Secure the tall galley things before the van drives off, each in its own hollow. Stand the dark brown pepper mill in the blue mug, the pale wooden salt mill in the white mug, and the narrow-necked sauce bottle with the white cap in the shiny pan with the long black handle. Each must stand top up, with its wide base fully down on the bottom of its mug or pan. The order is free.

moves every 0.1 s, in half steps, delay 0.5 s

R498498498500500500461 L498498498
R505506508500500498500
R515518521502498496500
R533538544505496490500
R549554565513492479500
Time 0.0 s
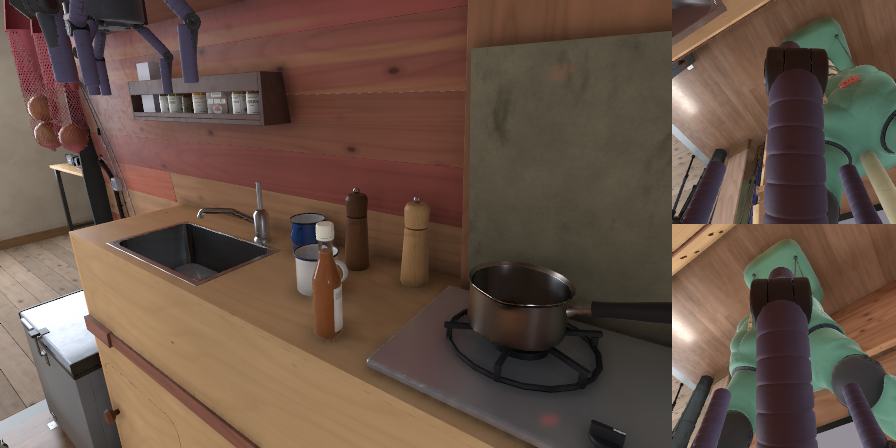C518 R453498340500600500578500438102e438461258 L424500398500600500578500438102e344454368

R559568578518486469500
R566572584521484462500
R568574586523482460500
R568574588523482460500
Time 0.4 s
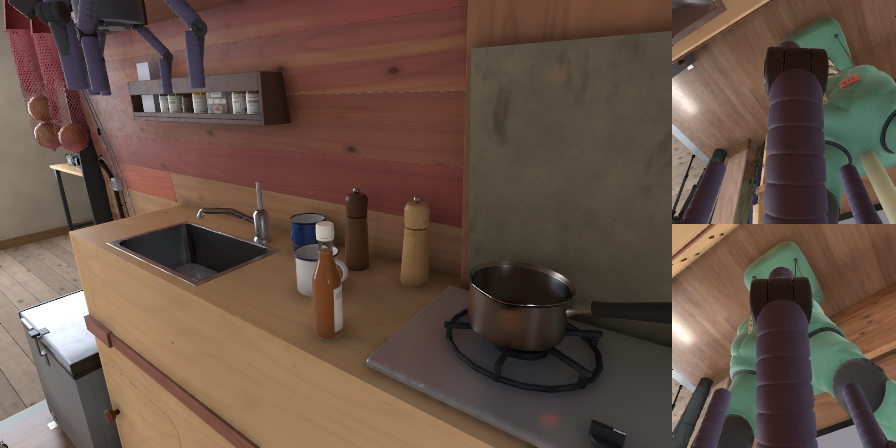C518 R456501343502600501579499439096e438461260 L424500398500600500578500438102e344454367

R568574590523482458500
R568574590523482458500
R566572590523482460500
R566570588523484462500
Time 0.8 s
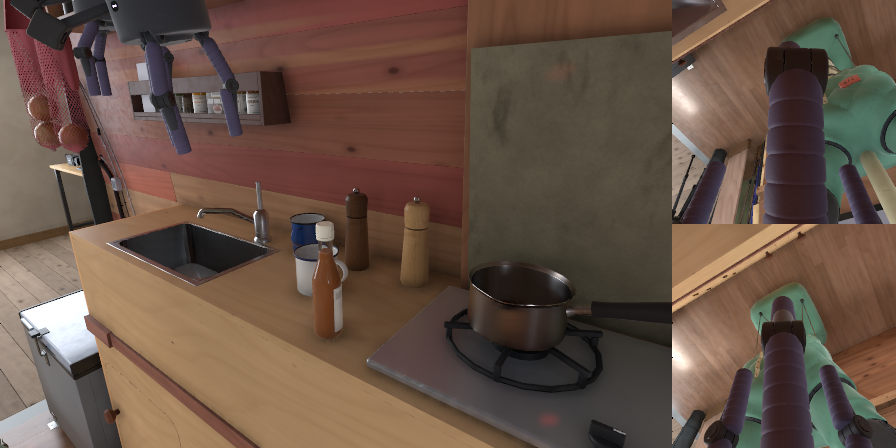C518 R467514357520597512583490444063e439462265 L424500398500600500578500438102e344454367

R557562576520486469500
R544552559513490479500
R527532538
R513516519
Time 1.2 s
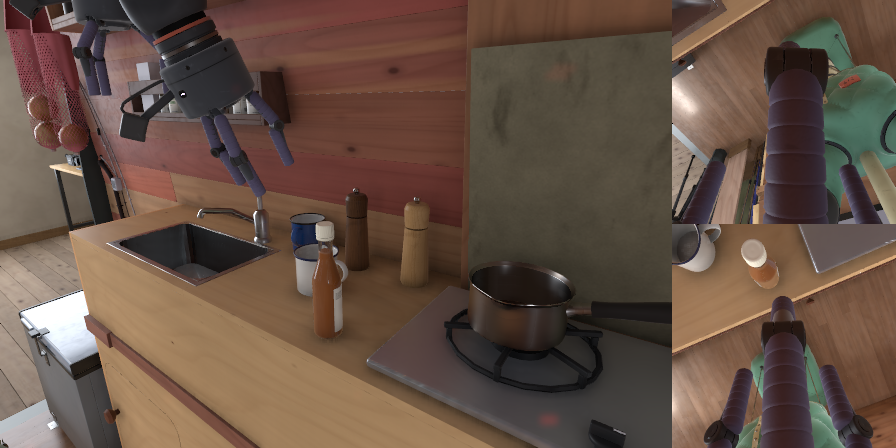C518 R479527373539588526584477451063e440463271 L424500398500600500578500438102e344454367

R503502508504500498500
hold
R498496498
hold
